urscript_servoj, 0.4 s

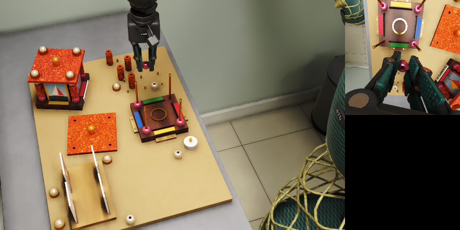R joints 140 45 38 115 -64 -67 -39, 661 -258 192, 1 0 -100, 100 -3 1, 18. Torso joints 596. Camera 691 693 1077, -7 -64 -76, -99 11 0
servoj([2.4401, 0.7878, 0.6582, 2.0113, -1.1114, -1.1613, -0.6845])
rq_move(214)
set_torso([0.596])

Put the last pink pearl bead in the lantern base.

servoj([2.5381, 0.8190, 0.6364, 2.1490, -1.0990, -1.1683, -0.4763])
rq_move(233)
